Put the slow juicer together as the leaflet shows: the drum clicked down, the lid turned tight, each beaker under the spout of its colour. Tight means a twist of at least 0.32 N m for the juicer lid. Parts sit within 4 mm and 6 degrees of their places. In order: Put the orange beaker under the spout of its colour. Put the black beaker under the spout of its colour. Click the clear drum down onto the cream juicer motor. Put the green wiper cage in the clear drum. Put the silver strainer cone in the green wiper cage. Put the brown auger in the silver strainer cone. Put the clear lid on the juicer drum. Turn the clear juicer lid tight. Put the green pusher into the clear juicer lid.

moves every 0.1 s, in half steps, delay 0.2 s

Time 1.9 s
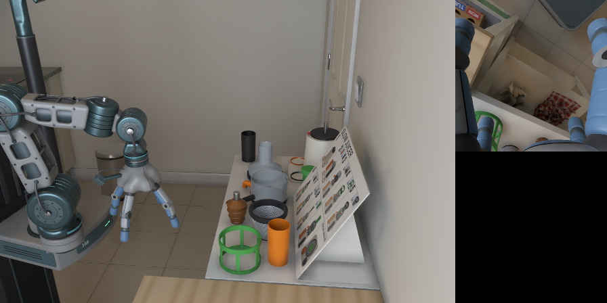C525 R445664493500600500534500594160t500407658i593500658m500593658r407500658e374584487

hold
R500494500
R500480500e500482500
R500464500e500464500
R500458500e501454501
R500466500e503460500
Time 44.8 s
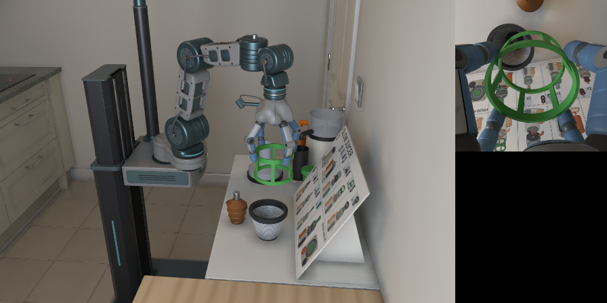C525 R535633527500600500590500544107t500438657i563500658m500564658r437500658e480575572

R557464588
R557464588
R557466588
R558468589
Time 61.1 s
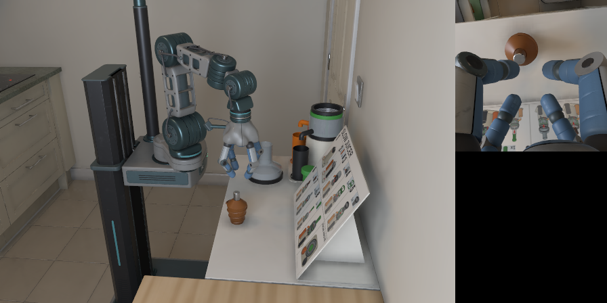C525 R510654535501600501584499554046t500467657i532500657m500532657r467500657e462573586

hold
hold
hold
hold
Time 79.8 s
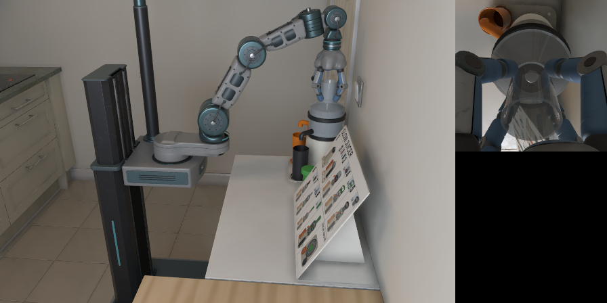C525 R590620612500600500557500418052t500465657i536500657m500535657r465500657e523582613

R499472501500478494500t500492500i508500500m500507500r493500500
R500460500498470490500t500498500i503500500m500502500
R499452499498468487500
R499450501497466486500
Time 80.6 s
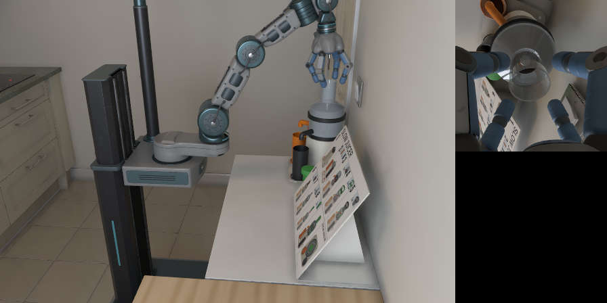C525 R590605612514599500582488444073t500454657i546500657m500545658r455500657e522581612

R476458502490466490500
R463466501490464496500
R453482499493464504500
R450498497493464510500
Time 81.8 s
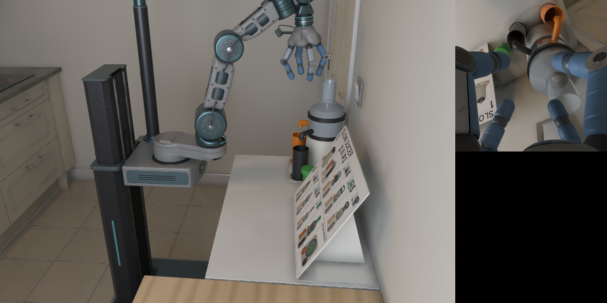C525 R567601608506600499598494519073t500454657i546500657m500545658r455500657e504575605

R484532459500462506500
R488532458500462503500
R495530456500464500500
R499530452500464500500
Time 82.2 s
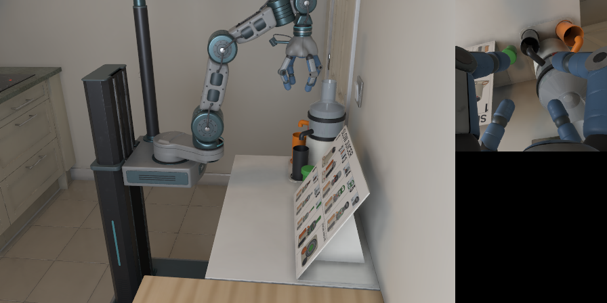C525 R563607600500600500590500544073t500454657i546500657m500545658r455500657e499574600

R502530452500462500500
R506532453500462500500
R509532459499464499500
R509534464499466499500
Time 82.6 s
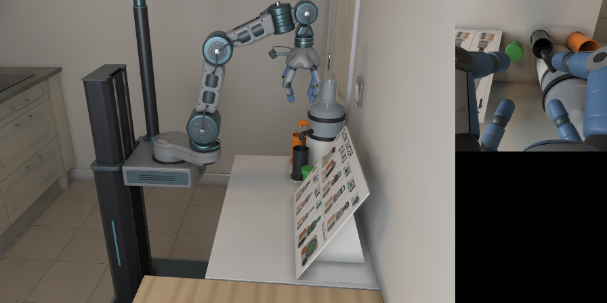C525 R563614590500600500574500567073t500454657i546500657m500545658r455500657e496574595

R508534472500470497500e492502476
R505532477499478496500
R505536480
R508542486497498497500e498508468
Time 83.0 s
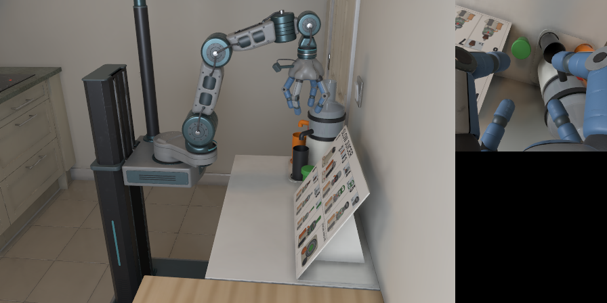C525 R565621583501600500556500583073t500454657i546500657m500545658r455500657e495575590

R508544486497500494500i499500500m500499500r501500500e510526438
R503552483498500493500t500501500i497500499m500496499r504500499
R498566487500500492500t500505499i492500498m500491498r509500498
R500572494497500492500t500501500i498500500m500497500r503500500e522584457
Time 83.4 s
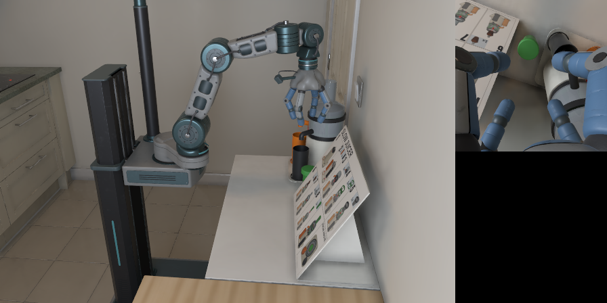C525 R566630579504600497554500584072t500454657i546500657m500545658r455500657e495577582

R500576494496500487500t500501501m500502501r498500501
R503586494494500486500t500499501i503500501
R497582497494500486500i502500501
R497562500496500487500e480598509
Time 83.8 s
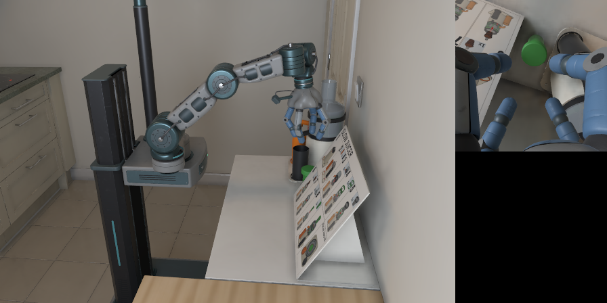C525 R567645578512599494553499585067t500456657i543500657m500542657r459500657e499595572

R499538501497500492500e478570512
R499516501
hold
R501500499
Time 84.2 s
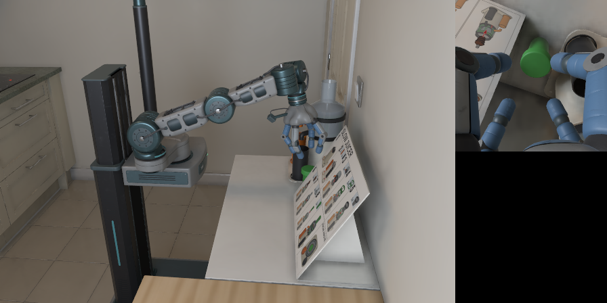C525 R566657578520598490553498585069t500456658i544500658m500544658r457500658e497615573

hold
R500504500
R503512500496496501500
R506524500492494506500
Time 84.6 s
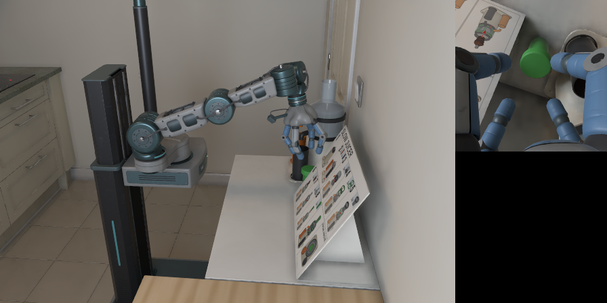C525 R567657578520598490553498585069t500456658i544500658m500544658r457500658e496616573

R510538501490498510500
R513548501493508510500
R510550501494518506500
R508546500497524503500
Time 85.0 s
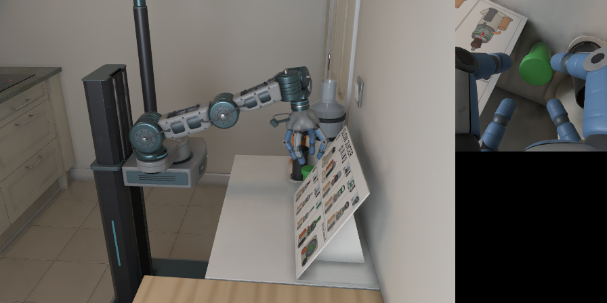C525 R568663577515598486552505585069t500456658i544500658m500544658r456500658e500620574

R509542503500524500500e521530501
R508534500501522499500e514526500
R506524500501516499500e506520500
R501514501501510499500t500511500i489500500m500489500r511500500e506514500
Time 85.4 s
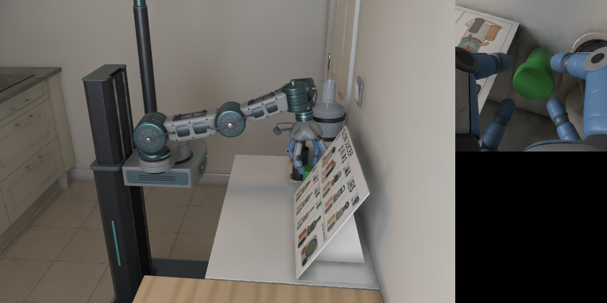C525 R570672578510598483565507576069t500456658i544500658m500544658r456500658e505628575

R501508501t500512500i488500500m500487500r513500500
R501504501t500512500i488500500m500487500r513500500
Rt500501499i497500499m500497499r503500499
Rt500504497i491500496m500491496r508500496
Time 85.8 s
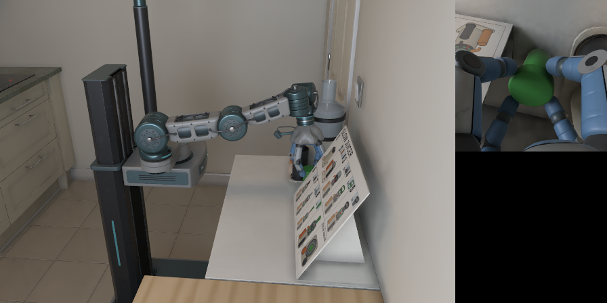C525 R570675578510598483570506571052t500465658i537500658m500536658r465500658e506631575

Rt500509496i484500494m500484493r516500493
Rt500511496i482500493m500482493r518500493
R499496499500498500500
R497486500499492501500t500509497
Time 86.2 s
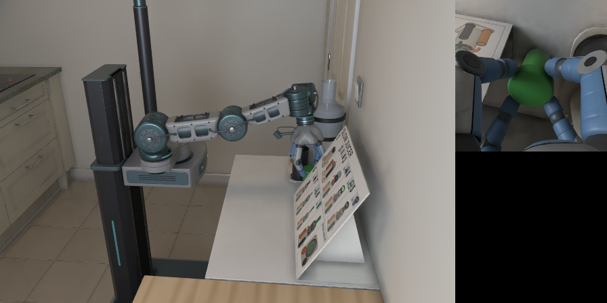C525 R570676578510598483570506571049t500466657i535500657m500534657r466500657e506631575

R494472500499484501500
R492458500499474501500
R489444497500470497500
R486434497504476493500e465452494
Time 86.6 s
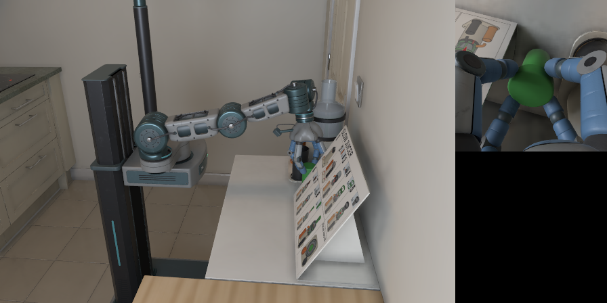C525 R570672578511598483563507577049t500466656i535500657m500534657r466500657e505628575

R484434499508486491500
R487444499508498491500
R492446500508504494500
R493432504507504498500
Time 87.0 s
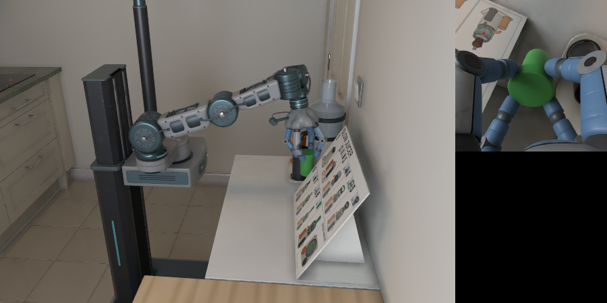C525 R567658577518598488552501586049t500466656i535500657m500534657r466500657e499618574

R489414509506502503500
R488402519504500504500
R485398530503500503500
R482402544503500503500
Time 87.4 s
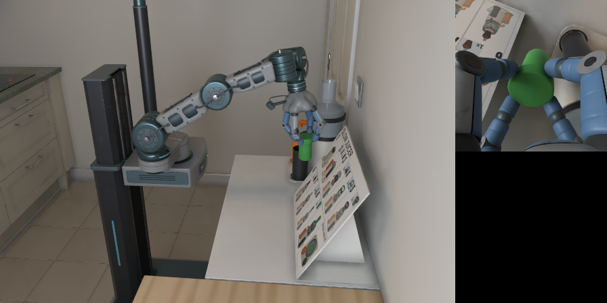C525 R565643579518598492554497584049t500466656i535500657m500534657r466500657e495604573

R483410558503500503500
R486422570
R490438568501498501500
R494452555501494501500
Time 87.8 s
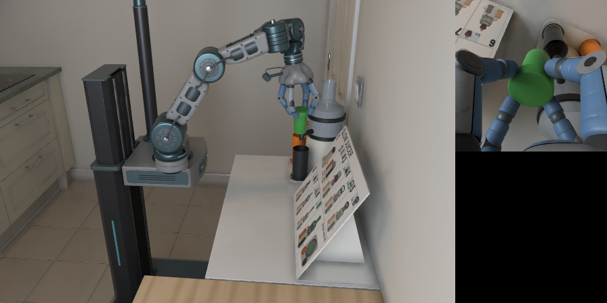C525 R562623589516599495554496584049t500466656i535500657m500534657r466500657e489583578

R499458544499486501500
R502452544496476501500
R505444544496470501500
R509438539494464500500
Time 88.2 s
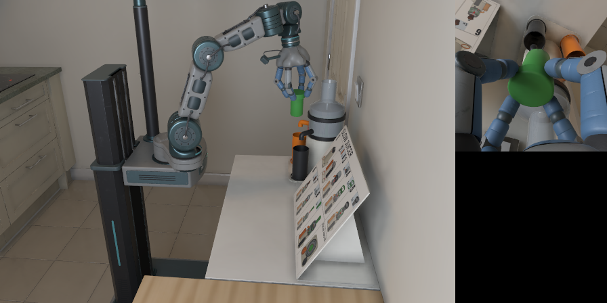C525 R560613601515599496547496588049t500466656i535500657m500534657r466500657e487576585

R515434534494462500500
R520434528494464500500
R523440522496466499500e557504544
R519452515494472494500e533494543
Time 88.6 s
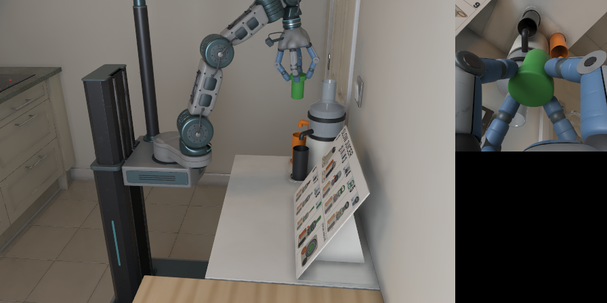C525 R563599609516599497523499597049t500466656i535500657m500534657r466500657e494576592

R514460511494478489500e512492534
R513464507494480486500e506494523
R517464503493478485500e509498517
R521466504493478485500e514500514
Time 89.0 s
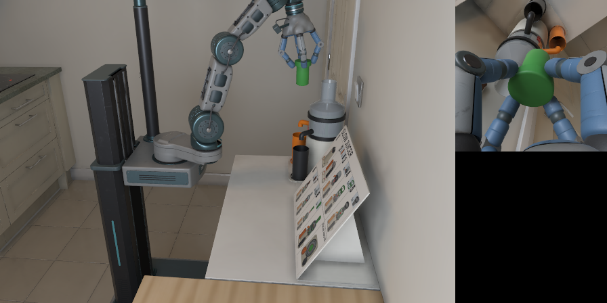C525 R566589612521598498503502600049t500466656i535500657m500534657r466500657e502576601

R526470505493478485500e519504512
R528474502491478486500e523506511
R531478499493482487500e524506512
R535482501496488487500e521504512
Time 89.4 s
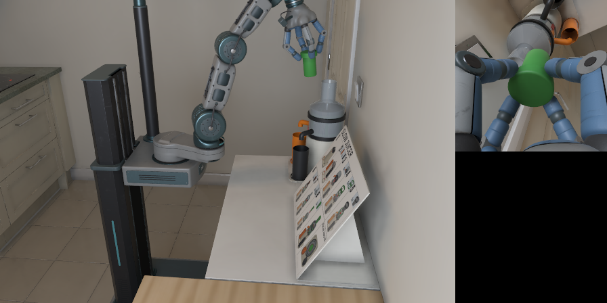C525 R571582613532595497487507599049t500466656i535500657m500534657r466500657e505576604

R542492499498494490500e520504514
R551510496e527508512
R551526496501500501500e533512506
R535534498502500507500e526512502
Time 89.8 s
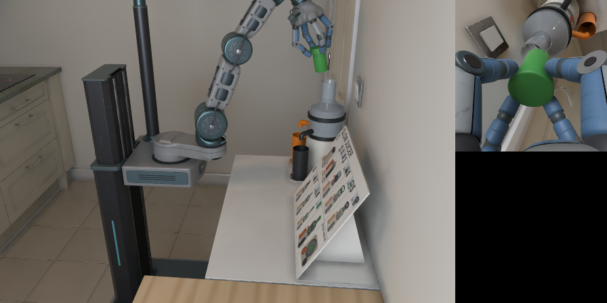C525 R580580613539592498480511597049t500466656i535500657m500534657r466500657e510577607

R517526497500500506500e514508500
R504512499500500503500e504504499
R500502500
hold
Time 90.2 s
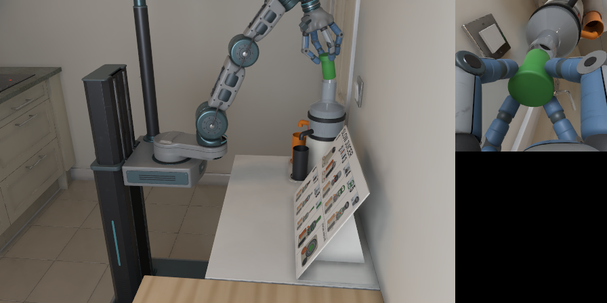C525 R586586612536593498479510597049t500466656i535500657m500534657r466500657e516579608

hold
R503510500501500504500
R504522499500500508500
R507530498500500511500
R508532500500500511500
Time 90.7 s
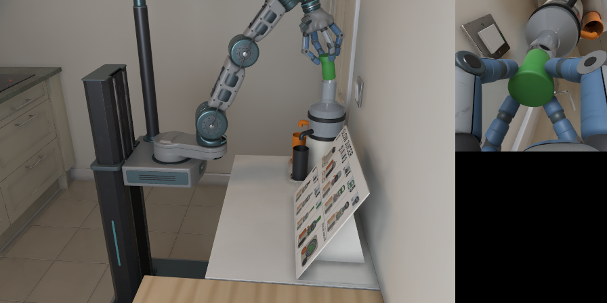C525 R586587612535594499479509597049t500466656i535500657m500534657r466500657e516580607

R508532500500500511500
R508534500500500511500
R508534500500500511500
R507534498500500511500
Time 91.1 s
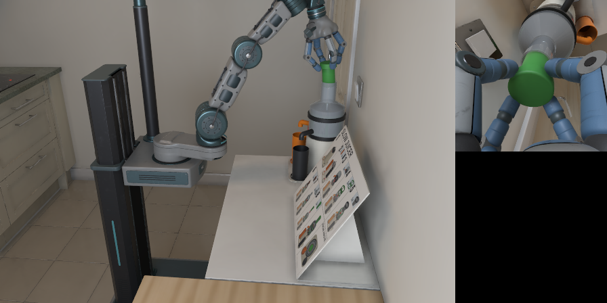C525 R588593612527596499479507597049t500466656i535500657m500534657r466500657e519581607

R506532500502500510500
R506528500502500507500
R503524500
R501520499
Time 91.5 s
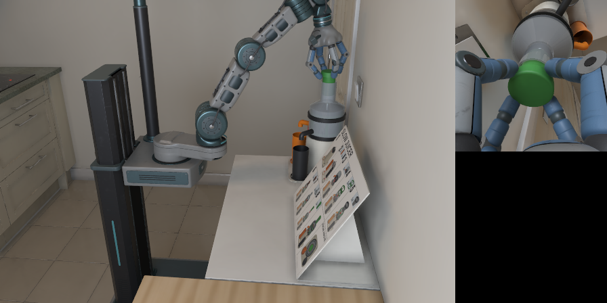C525 R589601612519598499478505597049t500466656i535500657m500534657r466500657e521582607

R499510499
hold
hold
Rt500506498i487500495m500487495r512500495
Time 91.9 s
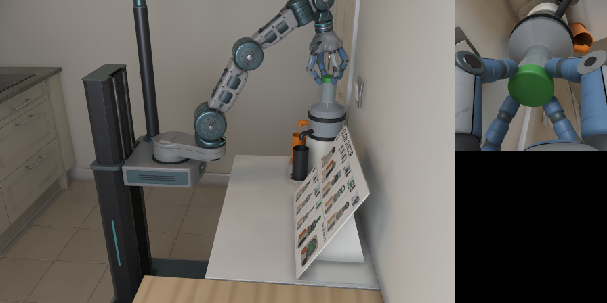C525 R590605612518598500478504597049t500466656i535500657m500534657r466500657e519582606

Rt500502500i495500499m500495499r504500499
R500496500t500499500i501500500m500501500r499500500
R500494500i501500500m500501500r499500500
R499484501t500497500i503500500m500503500r497500500
R497472500500500497500t500495500i504500500m500505500r495500500
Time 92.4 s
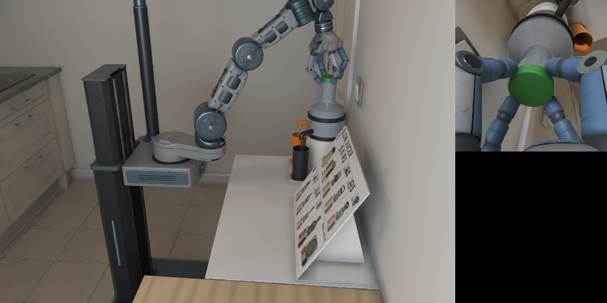C525 R590605612518598500478504597051t500465657i536500657m500535658r465500657e519582606

R493462502500500492500t500484500i515500500m500516500r484500500
R482458502498500490500t500486500i513500500m500514500r486500500
R458468501500500497500
R438484504500500506500
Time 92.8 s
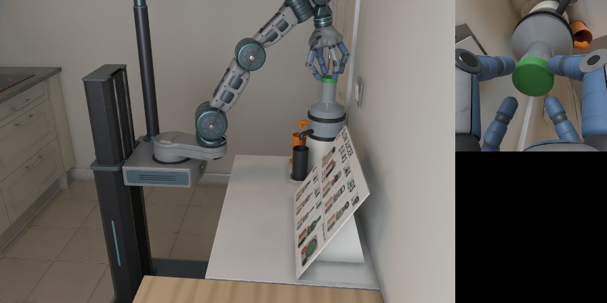C525 R589600612520598500478505598064t500459657i541500658m500541658r459500657e521582607

R419496503500500508500
R410502504502500507500t500500501
R407504505
R415504504500500503500
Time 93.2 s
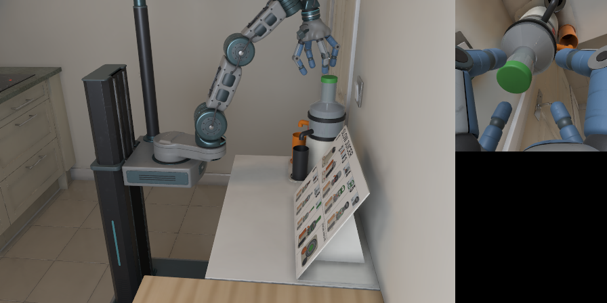C525 R577595613519598499478505597084t500449657i551500657m500551658r449500657e509577605

R436502503
R458500504
R479500502
hold
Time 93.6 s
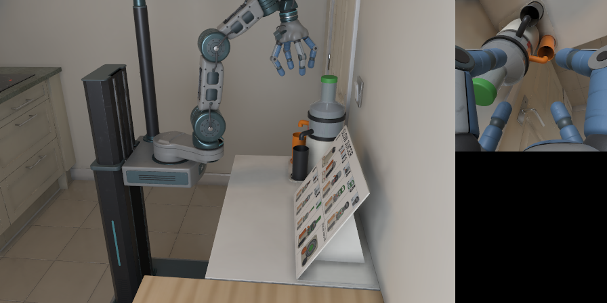C525 R560596614518598499478505598084t500449658i551500657m500552658r449500657e491573601

hold
hold
hold
hold
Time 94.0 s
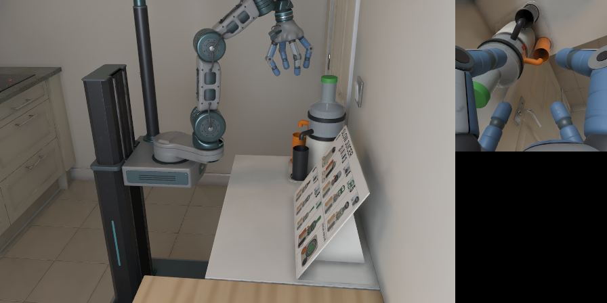C525 R557596614518598499478504598084t500449658i551500657m500552658r449500657e488573600

hold
hold
hold
hold
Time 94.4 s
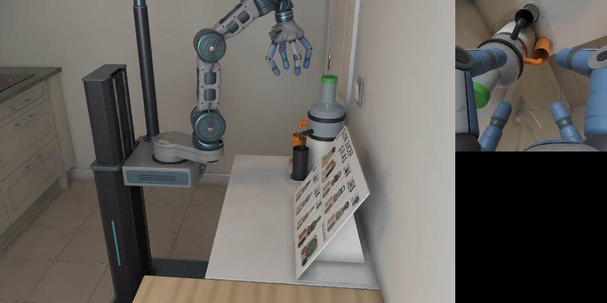C525 R557596614517598499478504598084t500449658i551500657m500552658r449500657e488573600

hold
hold
hold
hold
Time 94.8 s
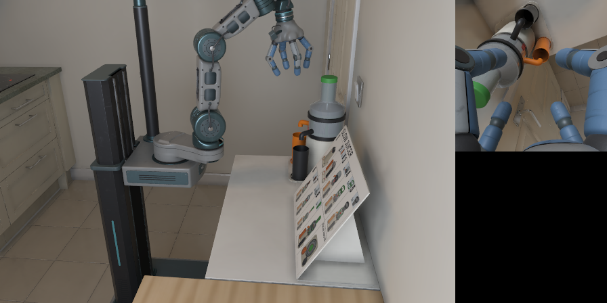C525 R557596614517598499478504598084t500449658i551500657m500552658r449500657e488573600

done
